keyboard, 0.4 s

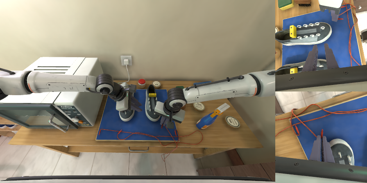R 149 544 233, 2 100 5, -91 0 42, 4. L 9 470 293, 51 85 14, 3 15 -99, 22. Base. Head 0 49. Camera 609, 0 75 66, 100 0 0

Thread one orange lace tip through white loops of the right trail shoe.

R> d15 r4 w30 k10 e26 j3 x4 L> d15 f2 w3 i3 e1 j1
